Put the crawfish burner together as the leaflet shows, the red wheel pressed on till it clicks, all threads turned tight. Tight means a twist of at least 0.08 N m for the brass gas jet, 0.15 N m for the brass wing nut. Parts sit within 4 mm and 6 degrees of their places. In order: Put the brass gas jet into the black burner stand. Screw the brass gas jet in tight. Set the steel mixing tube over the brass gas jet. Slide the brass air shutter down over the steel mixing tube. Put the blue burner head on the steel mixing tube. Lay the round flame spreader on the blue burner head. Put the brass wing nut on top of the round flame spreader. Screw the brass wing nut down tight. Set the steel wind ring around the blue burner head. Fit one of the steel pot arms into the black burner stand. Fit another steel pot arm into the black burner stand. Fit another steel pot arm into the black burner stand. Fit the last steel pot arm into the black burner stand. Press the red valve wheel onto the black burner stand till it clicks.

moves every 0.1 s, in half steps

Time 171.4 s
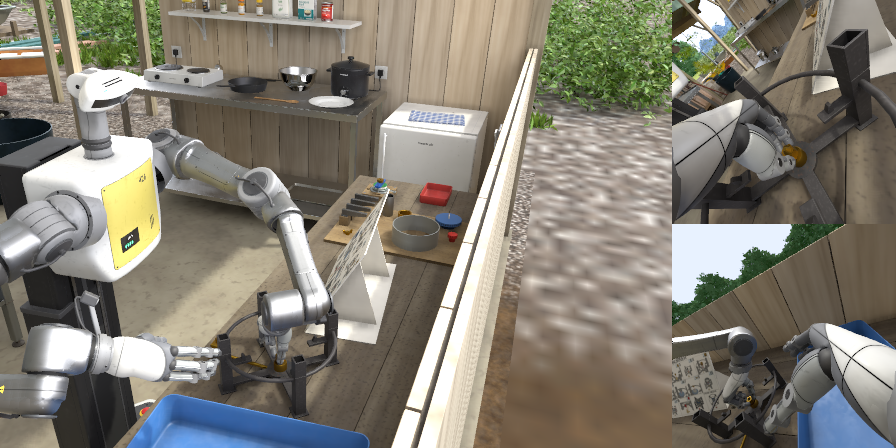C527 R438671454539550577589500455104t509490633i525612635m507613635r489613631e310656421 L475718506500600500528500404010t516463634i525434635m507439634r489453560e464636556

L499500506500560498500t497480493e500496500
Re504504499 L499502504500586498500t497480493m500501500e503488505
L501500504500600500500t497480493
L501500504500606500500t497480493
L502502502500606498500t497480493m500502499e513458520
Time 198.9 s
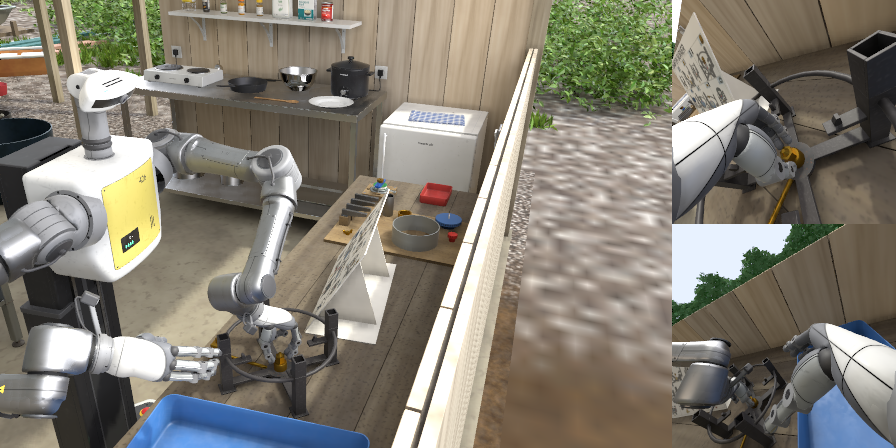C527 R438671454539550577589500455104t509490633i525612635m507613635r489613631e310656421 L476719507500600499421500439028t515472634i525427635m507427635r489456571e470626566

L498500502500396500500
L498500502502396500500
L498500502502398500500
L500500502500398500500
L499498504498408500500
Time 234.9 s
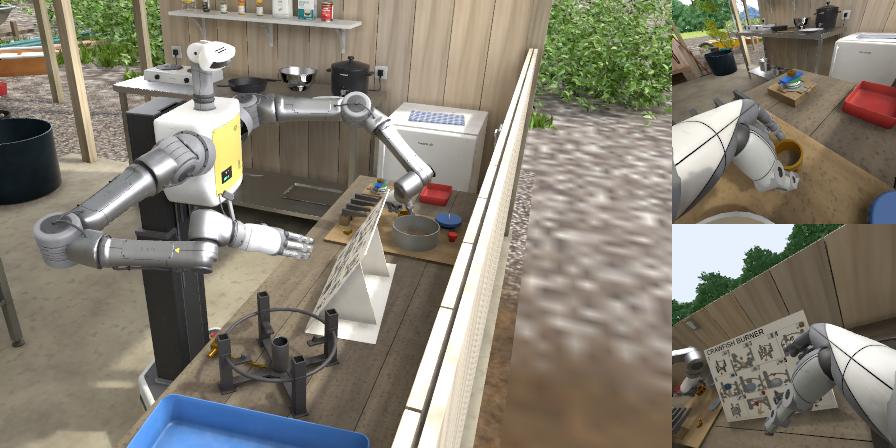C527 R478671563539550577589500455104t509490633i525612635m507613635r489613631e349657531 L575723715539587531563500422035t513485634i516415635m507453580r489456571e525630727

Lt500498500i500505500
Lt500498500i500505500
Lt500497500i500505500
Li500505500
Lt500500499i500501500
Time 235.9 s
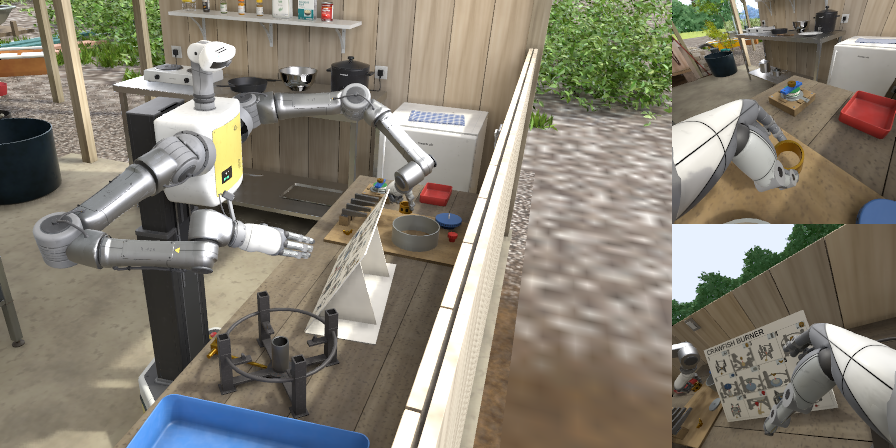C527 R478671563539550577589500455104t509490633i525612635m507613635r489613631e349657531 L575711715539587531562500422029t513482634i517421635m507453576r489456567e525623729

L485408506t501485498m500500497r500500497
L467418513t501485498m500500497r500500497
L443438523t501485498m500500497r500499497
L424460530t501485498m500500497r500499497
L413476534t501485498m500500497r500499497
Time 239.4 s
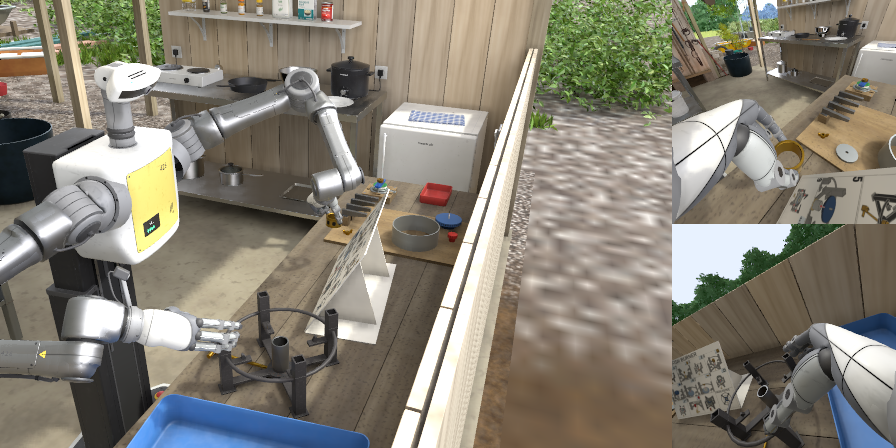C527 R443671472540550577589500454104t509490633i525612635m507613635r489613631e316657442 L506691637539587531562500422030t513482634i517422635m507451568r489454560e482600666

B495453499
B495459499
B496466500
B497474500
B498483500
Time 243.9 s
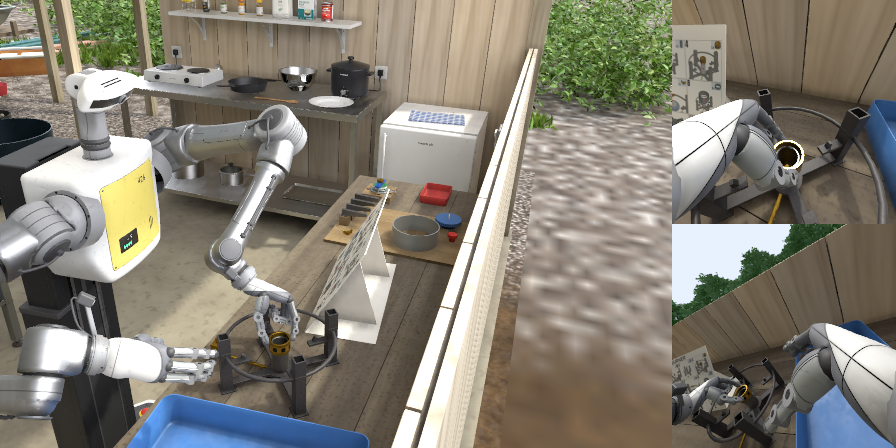C527 R437671453540550577589500454104t509490633i525612635m507613635r489613631e308656421 L476707507515585449405499470029t513482634i516421636m507451568r489454560e472604578

L499552504
L498556502
L497554504
L498540502
L500526502
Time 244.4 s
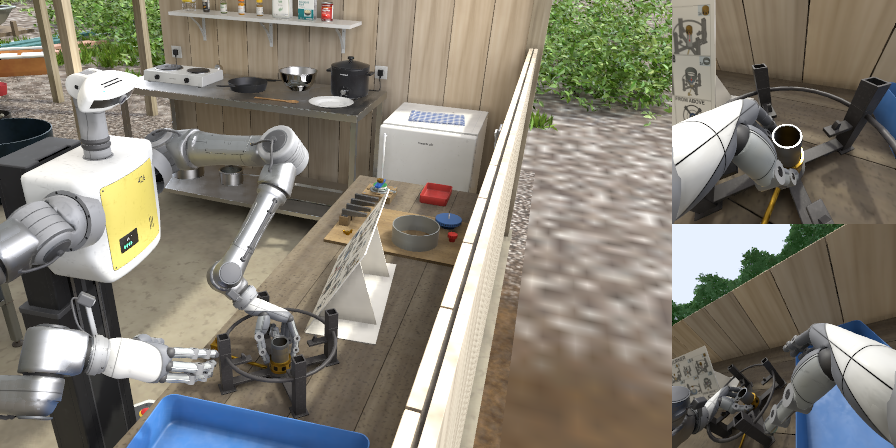C527 R437671453540550577589500454104t509490633i525612635m507613635r489613631e308656421 L476720507515584449405499470029t513482634i515421636m507451568r489454560e474616575

L497512504e497508491
hold
hold
hold
L500500502t501489499i501511498
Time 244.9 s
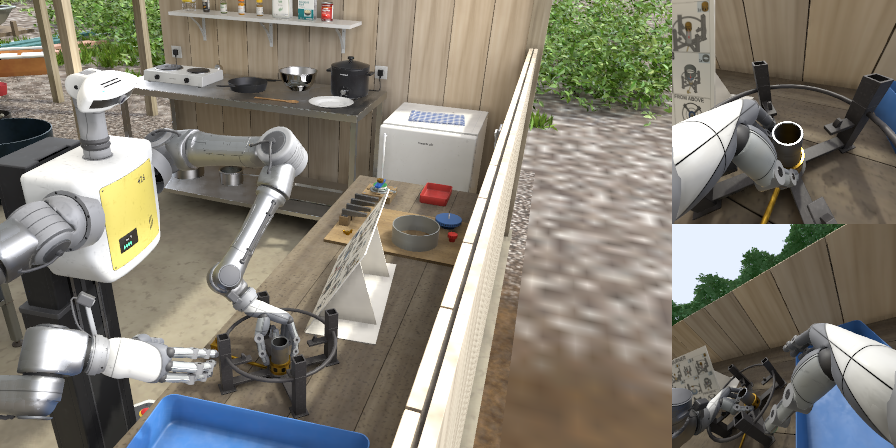C527 R437671453540550577589500454104t509490633i525612635m507613635r489613631e308656421 L476721508515584449405499470029t513482634i516421635m507451568r489454560e473617574

Lt500496500i500504500
L500498502t500501500i500499500
L498492502
L498476502i500499500
L498454502t500501500i500499500
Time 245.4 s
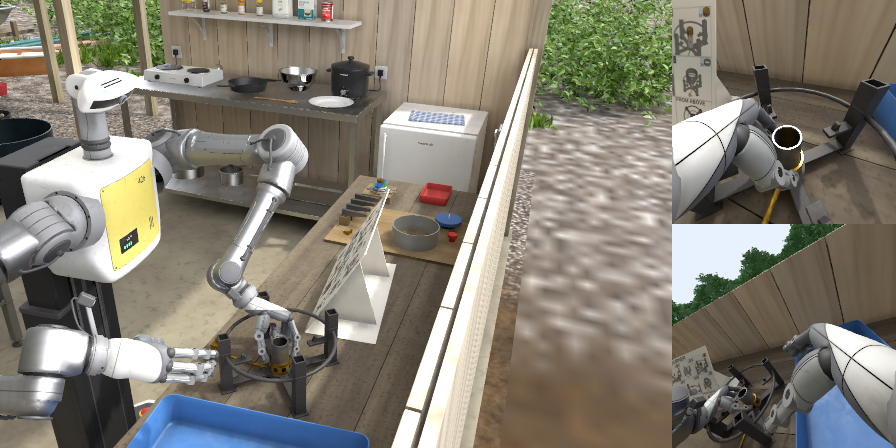C527 R437671453540550577589500454104t509490633i525612635m507613635r489613631e308656421 L476718507515584449405499470032t513484634i516419636m507451568r489454560e473615574

L497434504t499503500i500497500
L497424506t499506500i500492500m500501505r500502504
L487420506t499508500i501490500m500502508r500501506
L476424510t499508500i501490500m500501509r500501506
L459434515t499504500m500500507r500501506e483446507
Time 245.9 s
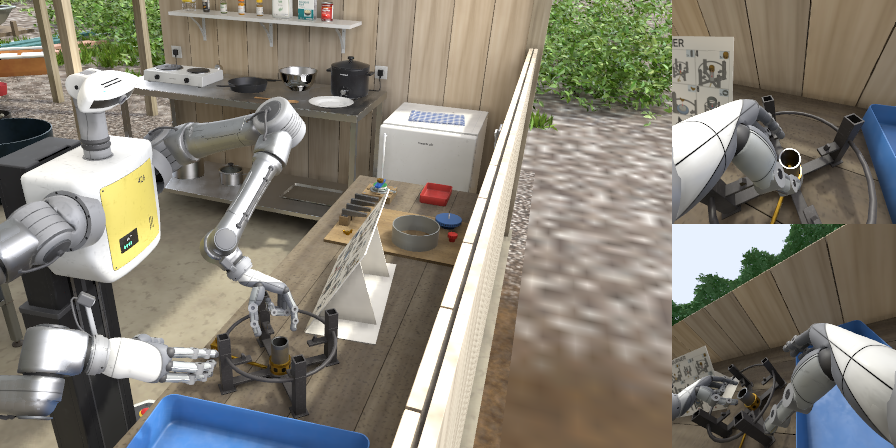C527 R437671453540550577589500454104t509490633i525612635m507613635r489613631e308657421 L473699509515584449405499470046t512493634i516408636m507453576r489455566e471600580

L444446521t500501500m500500505r500501505e480452499
L437452524r500501504
L437454524
L443460523
L452468520
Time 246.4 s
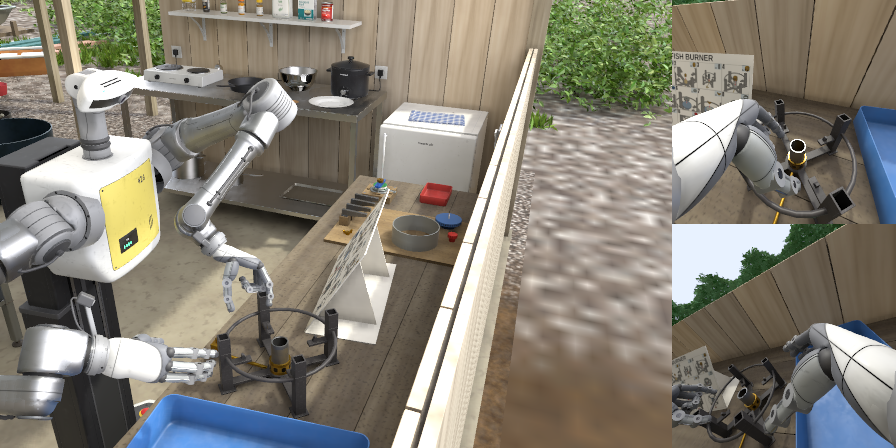C527 R437671453540550577589500454104t509490633i525612635m507613635r489613631e308656421 L459688514515584449405499470047t511493634i517406636m507453580r489456571e466589579

L472482511
L489494504
L498498502
hold
hold
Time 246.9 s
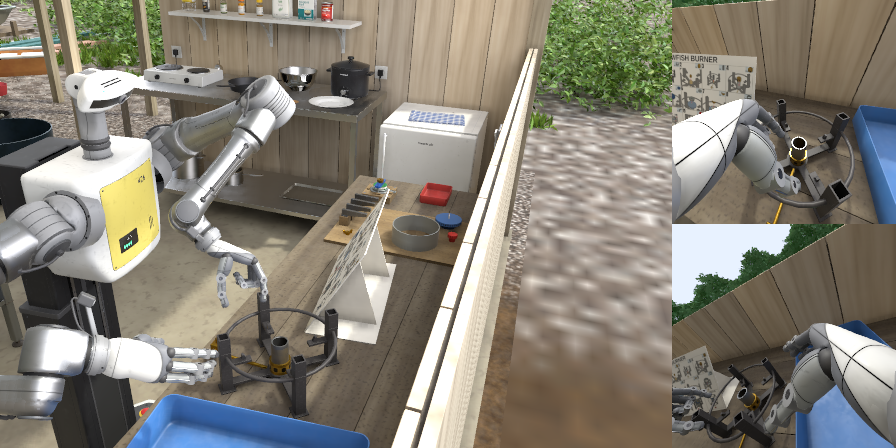C527 R437671453540550577589500454104t509490633i525612635m507613635r489613631e308656421 L455685515515584449405499470047t511493634i517406636m507453580r489456571e465587579

B500504500
B501510500
B502518500
B503525500
B504533500
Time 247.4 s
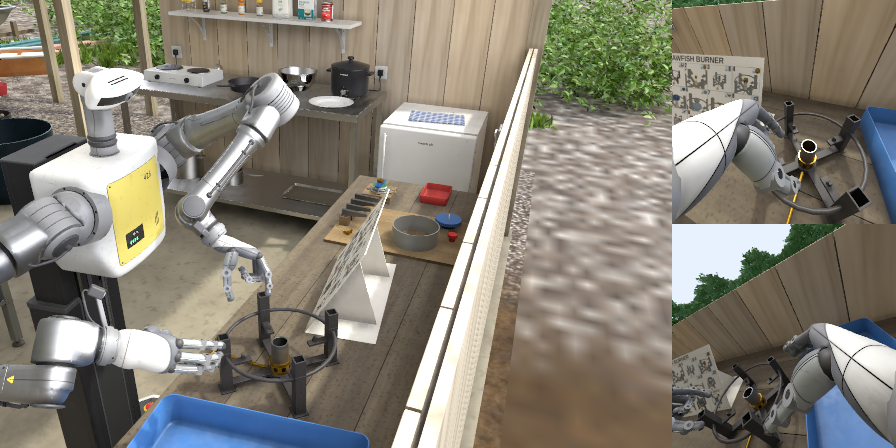C527 R440671461540550577589500454104t509490633i525612635m507613635r489613631e311656427 L458685523515585449405499470047t511493634i517406636m507453580r489456571e467587586

B505539500
B506545500
B506551500
B507556500
B507561500
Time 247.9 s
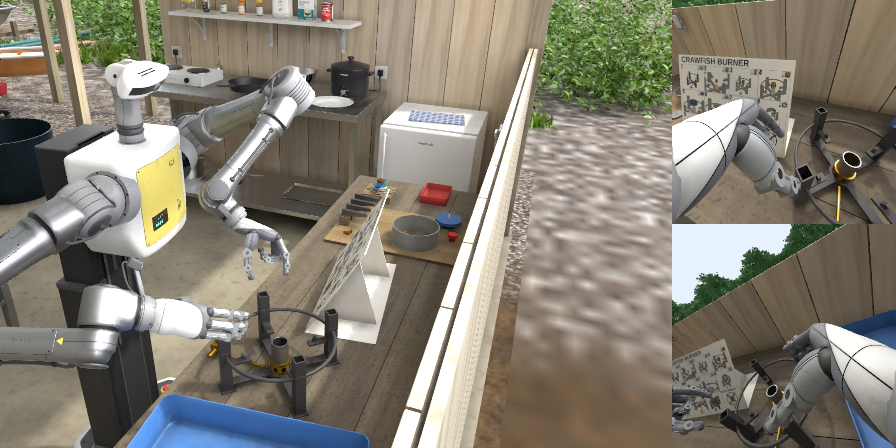C527 R449671486540550577589500454104t509490633i525612635m507613635r489613631e319656451 L467685548515585449405499470047t511493634i517406636m507453580r489456571e476587609

B508565500
B508568500
B509570500
B509572499
B509573499
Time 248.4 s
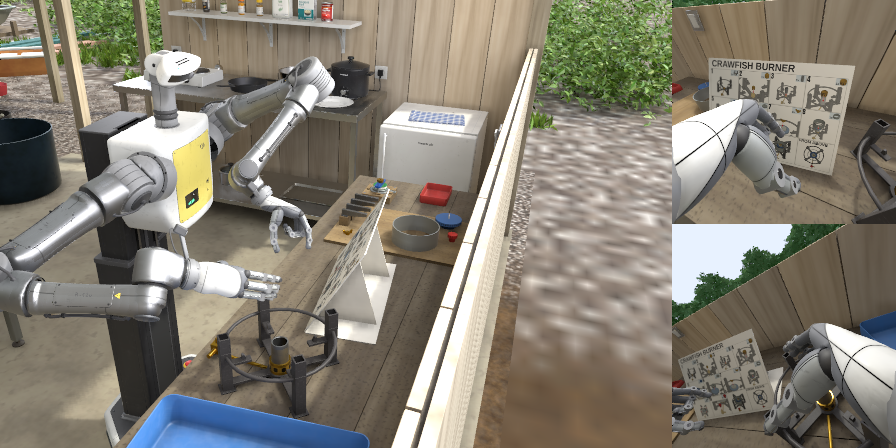C527 R461671517540550577589500454104t509490633i525612635m507613635r489613631e332656485 L479685580515584449405499470047t511493634i517406636m507453580r489456571e489587643

B509573500
B508572500
B508570500
B508569500
B508565500
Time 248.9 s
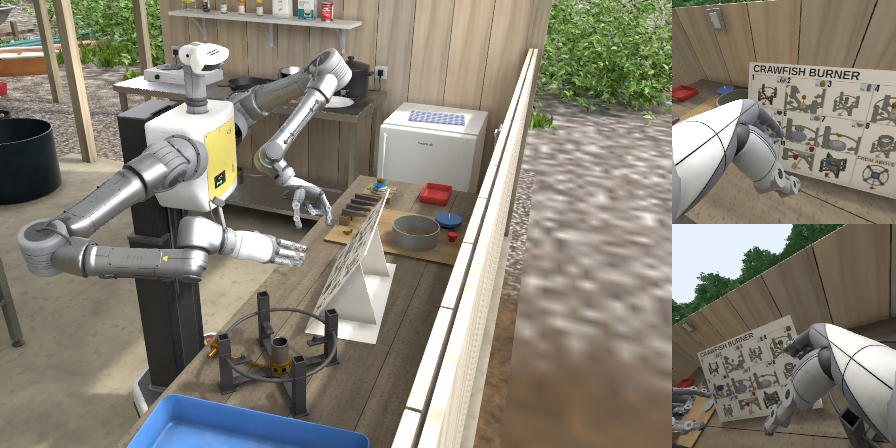C527 R475671557540550577589500454104t509490633i525612635m507613635r489613631e345657521 L494685619515584449405499470047t511493634i517406636m507453580r489456571e502587679

B508562500
B507557500
B506552500
B505546500
B505541500
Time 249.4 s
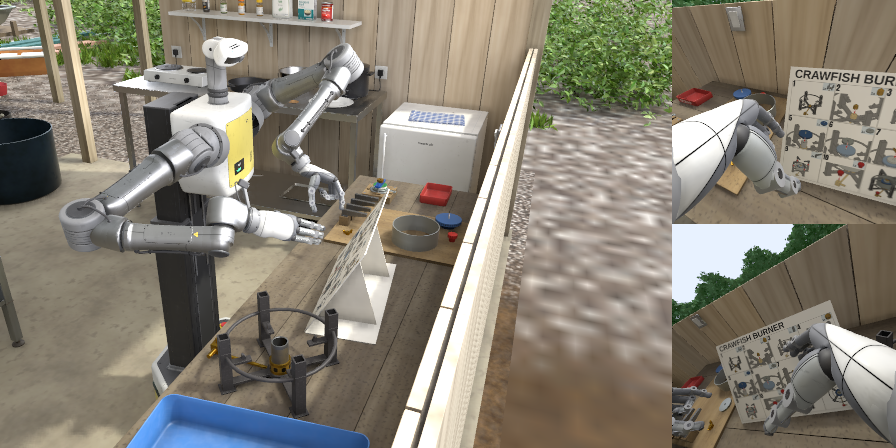C527 R485671583540550577589500454104t509490633i525612635m507613635r489613631e356657549 L504685645515584449405499470047t511493634i517406636m507453580r489456571e513587706

B504534500
B504527500
B503520500
B502513500
hold
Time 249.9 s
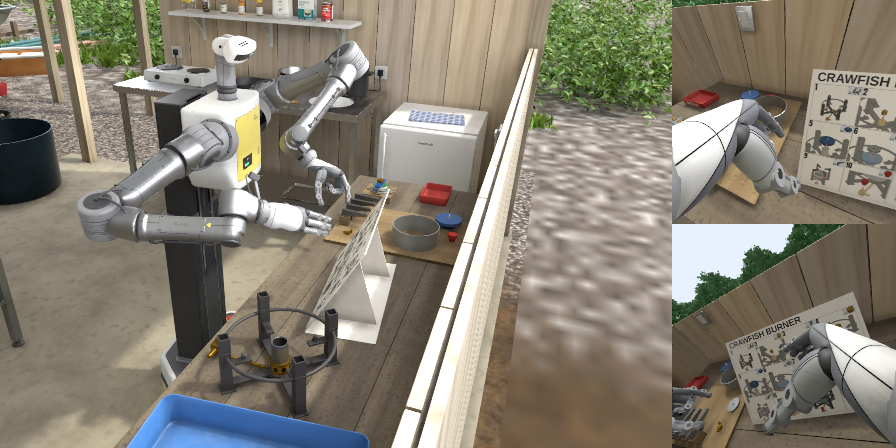C527 R490671594540550577589500454104t509490633i525612635m507613635r489613631e361657562 L508685656515584449405499470047t511493634i517406636m507453580r489456571e518587719

hold
hold
hold
hold
hold
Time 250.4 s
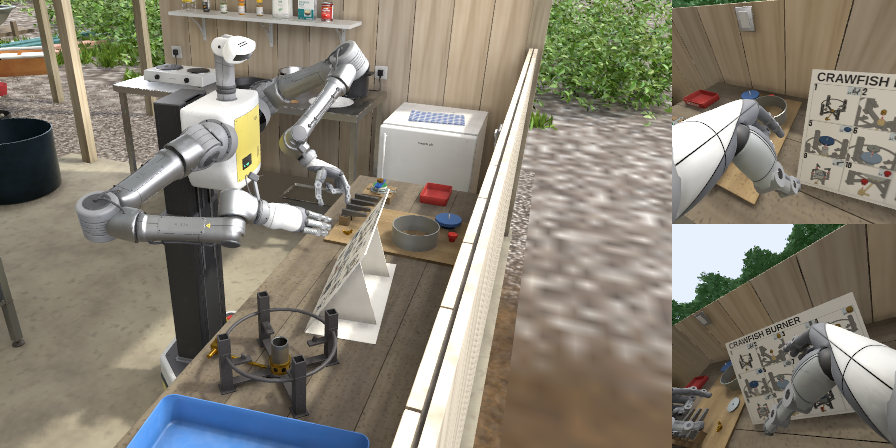C527 R489671594540550577589500454104t509490633i525612635m507613635r489613631e361656562 L508685656515584449405499470047t511493634i517406636m507453580r489456571e518587719

hold
hold
hold
L518482513500494500500t499504500i499495500
L540470525500486500500t499508500i500491500
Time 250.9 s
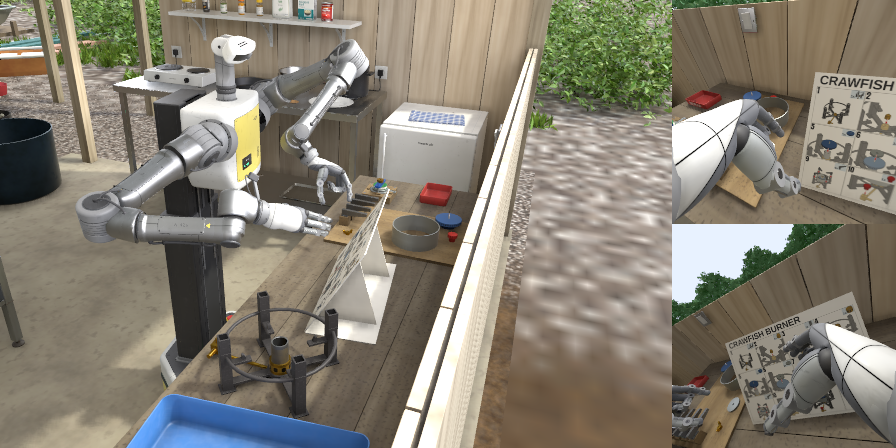C527 R489671593540550577589500454104t509490633i525612635m507613635r489613631e361656562 L511683657517585449406499467050t511494634i516403636m507453580r489456571e518586721

L567480538500476500500t498511500i500489500
L587500547500470500500t498511499i500489499
L597514549502468500500t498510499i500490499
L597520549502468500500
L595524551502466500500e521524532
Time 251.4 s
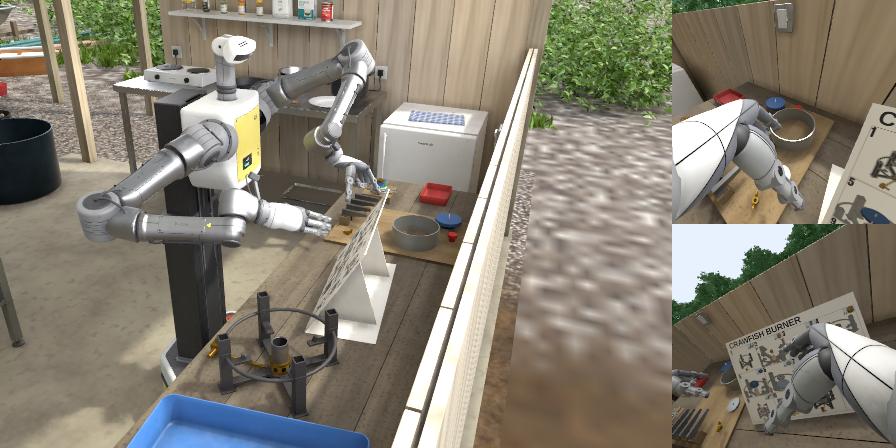C527 R489671594540550577589500454104t509490633i525612635m507613635r489613631e361656562 L535685669529585456418499443073t509510633i516388634m507453580r489456571e524588734

L595524551500466498500
L593524548500468498500
L595524551502468500500
L595524551502466500500
L595524549500466500500
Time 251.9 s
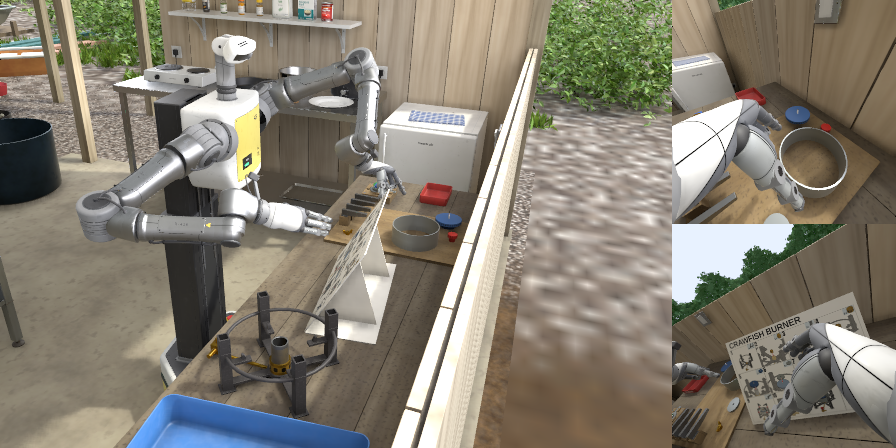C527 R489671594540550577589500454104t509490633i525612635m507613635r489613631e361656562 L559691681539586467437499423072t509510633i516389635m507453580r489456571e529596743

L595524549500468498500
L595524549502468498500
L595524549500468500500
L596524547500468500500
L593526548500468500500
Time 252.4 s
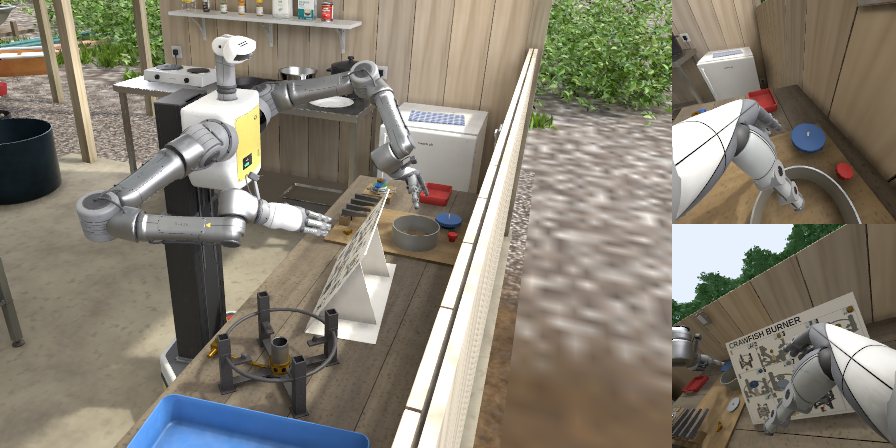C527 R489671594540550577589500454104t509490633i525612635m507613635r489613631e361656562 L589699694547587482465500406072t509510633i516389635m507453580r489456571e534607746

L590528546500470500500
L584530543500472498500
L577532537500474498500
L556534528500480498500
L537530520500488498500
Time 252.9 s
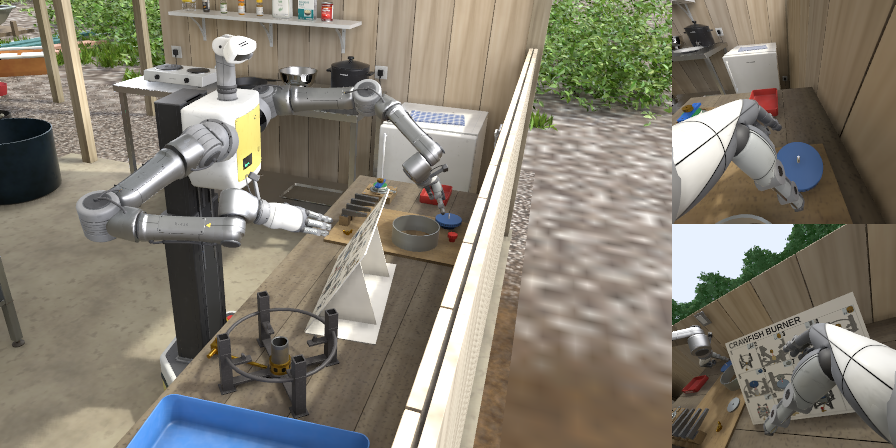C527 R489671594540550577589500454104t509490633i525612635m507613635r489613631e360657562 L609708704549587494488500401072t509510633i516389635m507453580r489456571e536622742

L518522511500494498500
L505514505
hold
L498500502
hold
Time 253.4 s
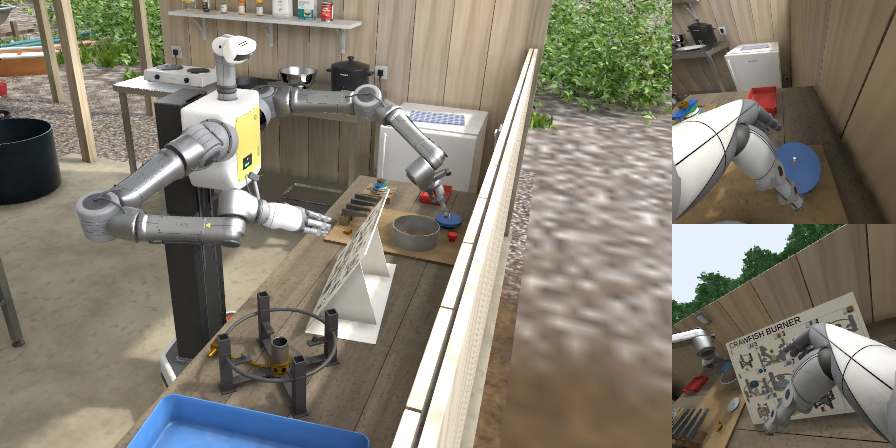C527 R489671594540550577589500454104t509490633i525612635m507613635r489613631e360657562 L610711705550587495489500401072t509510633i516389635m507453580r489456571e536627740

hold
hold
L504518501t500498501i500501501
L510538502498500500500
L514546502
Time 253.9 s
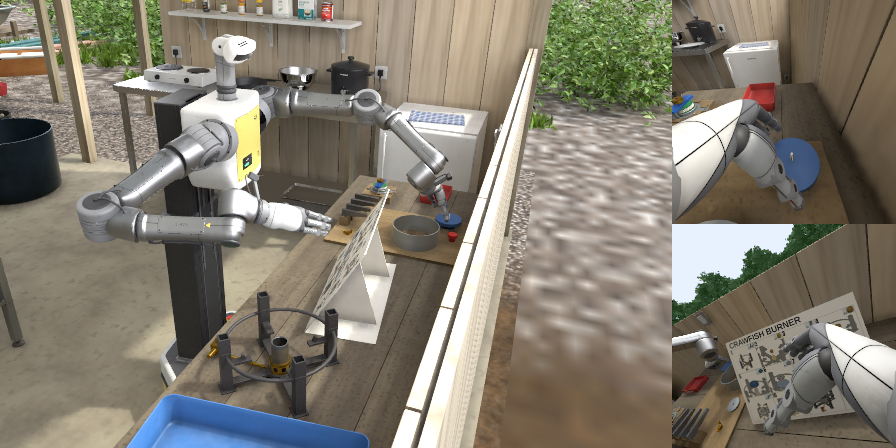C527 R489671594540550577589500454104t509490633i525612635m507613635r489613631e360657562 L612716705550587494489500401070t509509633i516391635m507453580r489456571e536630739

L512538500
L508526501t500499500
L502514500
L499504504
hold
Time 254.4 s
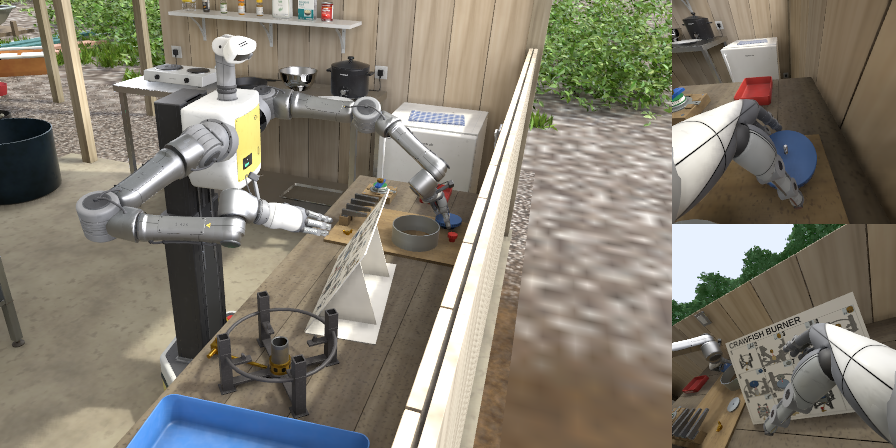C527 R489671594540550577589500454104t509490633i525612635m507613635r489613631e360657562 L614722704550587494489500401069t509507634i516390635m507453580r489456571e536637736

L499498504t500501500
Lt500501500
Li500504501
L498500502t501498500i500507501
Lt501496500
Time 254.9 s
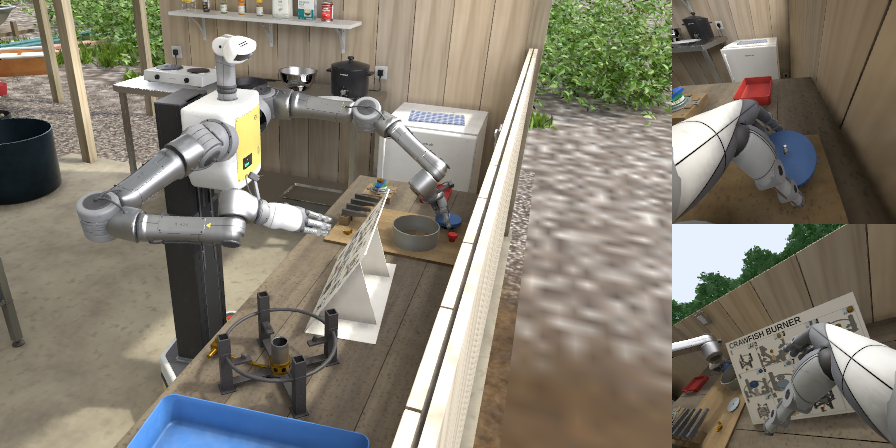C527 R489671594540550577589500454104t509490633i525612635m507613635r489613631e360657562 L614722704550587494489500401067t509507634i516394636m507453580r489456571e536637736

Lt501496500i500504500
Lt501496500i500499500
Lt500496501i500504501
L498498502t500484502i500516502m500500498r500500498
Lt501473502i501528501m500500496r500500497
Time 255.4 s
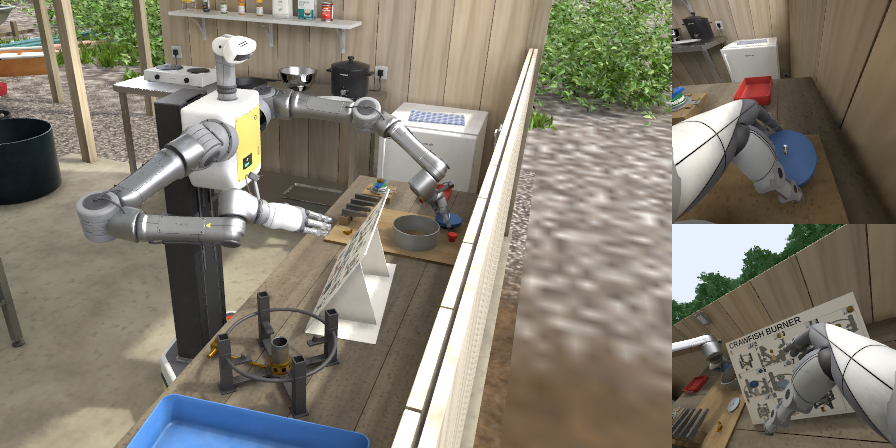C527 R489671594540550577589500454104t509490633i525612635m507613635r489613631e360657562 L614722704550586494489500401061t510503634i516397636m507453579r489456570e536637736

Lt501469501i502531500r500500497
Lt501470501m500500497r500500497
L498494502t500470500i501530500m500500497r500500497
L498474502t501470500m500500497r500500497
L498446502t501470500m500500497r500499497
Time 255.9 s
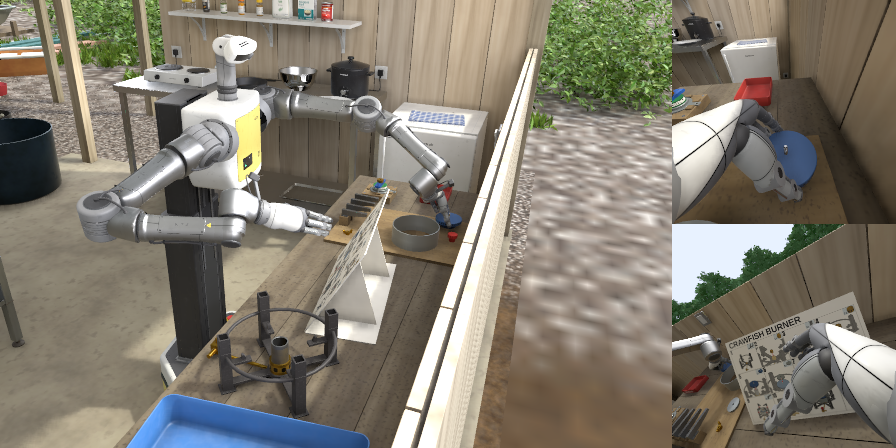C527 R490671594540550577589500454104t509490633i525612635m507613635r489613631e360657562 L614720704550587494489500401060t510502634i516398636m507453573r489456565e536636737

L497416504t501470500m500500497r500499497
L495398503t501470500m500500497r500499497
L495392503t501470500m500500497r500499497
L498396502t501470500m500499497
L500402502t501470500r500499499
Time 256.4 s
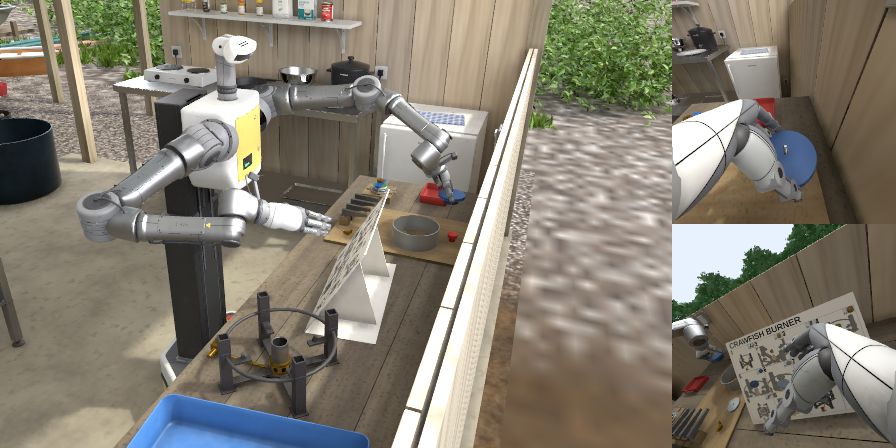C527 R489671594540550577589500454104t509490633i525612635m507613635r489613631e360657562 L614695704550586494489500401060t510502634i516398636m507452569r489454561e536619742

L497410504t500470500r500499499
L497426504t500470500m500499499
L497446504t500470500
L496466501t500470500
L496480501t500470500
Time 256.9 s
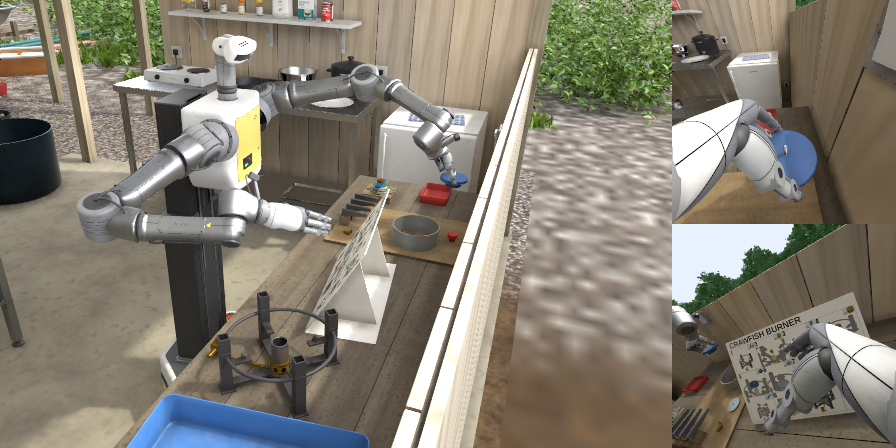C527 R489671594540550577589500454104t509490633i525612635m507613635r489613631e360657562 L614681704550587494489500401061t510502634i516398636m507451567r489454560e534610744

L498490502t500470500
Lt500470500
Lt500470500
Lt500470500
Lt500470500
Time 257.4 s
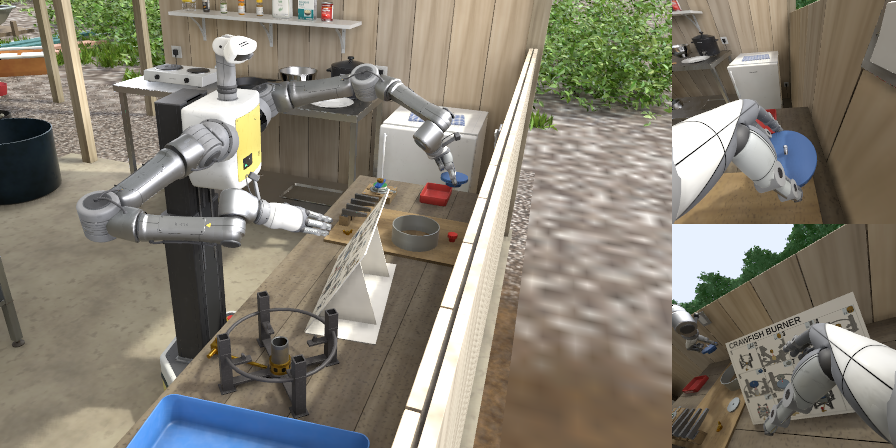C527 R489671594540550577589500454104t509490633i525612635m507613635r489613631e360657562 L614680704550587494489500401061t510502634i516398636m507451567r489454560e534609744

Lt500470500i502530500
Lt500470500 B500499500
Lt500470500 B499494500
L495494503t499470500 B498488500
Lt499470500 B498481500
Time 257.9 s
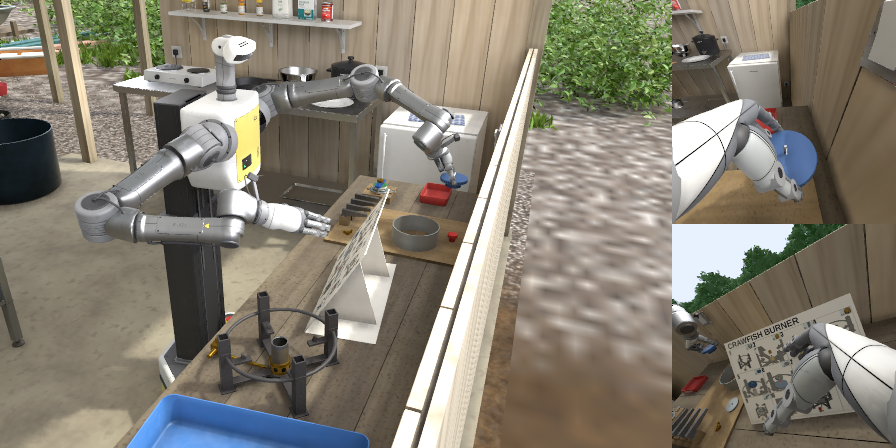C527 R488671591540550577589500454104t509490633i525612635m507613635r489613631e359657560 L613681702550587494489499401061t510502634i517398636m507451567r489454560e533609741

Lt499470500 B497475500
Lt499470500 B496469500
Lt499470500 B495463500
Lt499470500 B495457500
Lt499470500 B494453501
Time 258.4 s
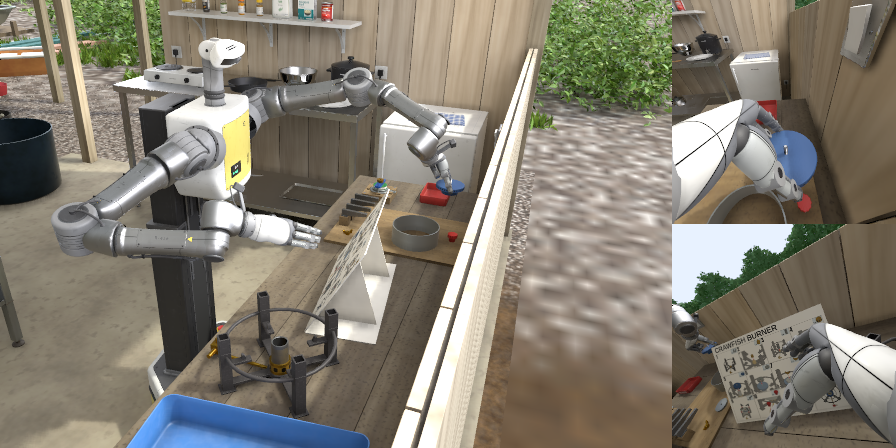C527 R481671573540550577589500454104t509490633i525612635m507613635r489613631e353657543 L606680684550587494489500401061t510502634i517398636m507451567r489454560e527609725

Lt499470500 B494449500
Lt499470500 B493445500
Lt499471500 B493441500
Lt499470500 B492437501
Lt499470500 B492435500
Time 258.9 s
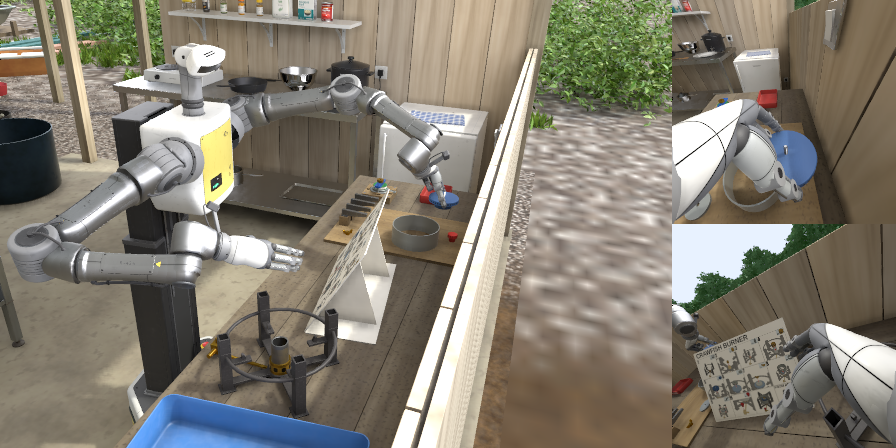C527 R471671544540550577589500454104t509490633i525612635m507613635r489613631e343657515 L595680655550587494490500401061t510502634i517398636m507451567r489454560e516609697

Lt499470500 B491434500
Lt499471500 B492433500
Lt499470500 B492432500
Lt499470500 B492432500
Lt499470500 B491433500
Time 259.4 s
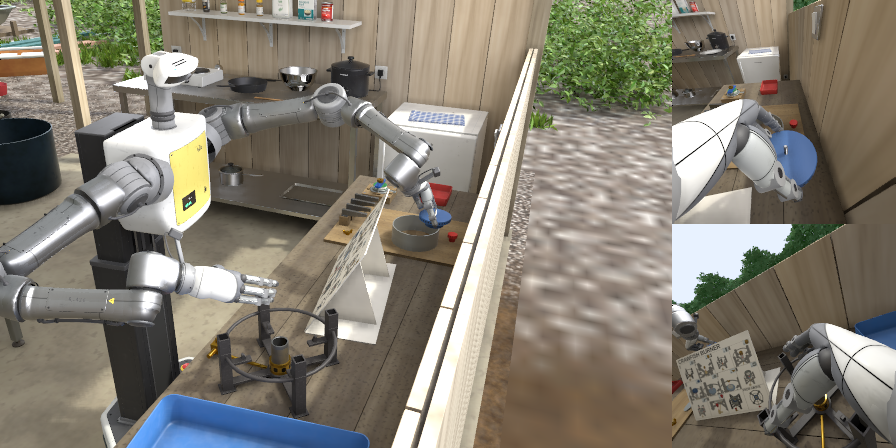C527 R458671510540550577589500454104t509490633i525612635m507613635r489613631e330657481 L582680621550587494490500401061t510502634i517398636m507451567r489454560e503609663

Lt499470500 B492435501
Lt499471500 B492437500
Lt499470500 B492439500
Lt499471500 B493443500
Lt499470500 B493447500
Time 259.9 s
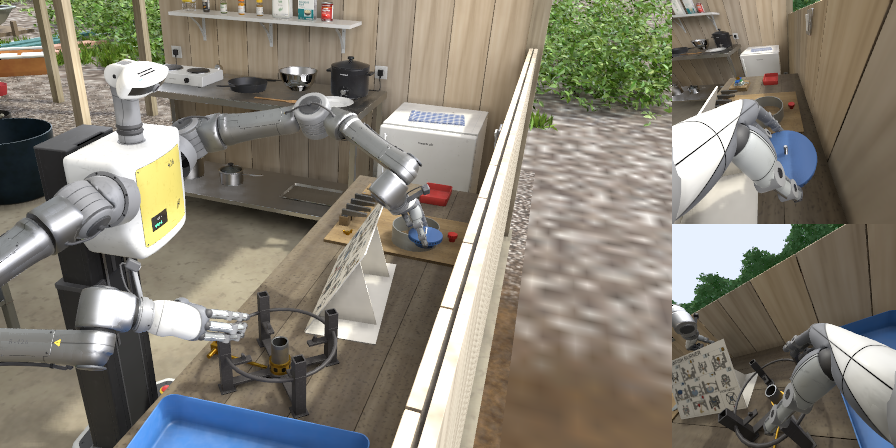C527 R446671479540550577589500454104t509490633i525612635m507613635r489613631e318657450 L571680590550586495490500401061t510502634i517398636m507451567r489454560e491609632

Lt499470500 B494451500
Lt499470500 B494455501
Lt499470500 B495461500
Lt499470500 B496467500
Lt499470500 B497472500
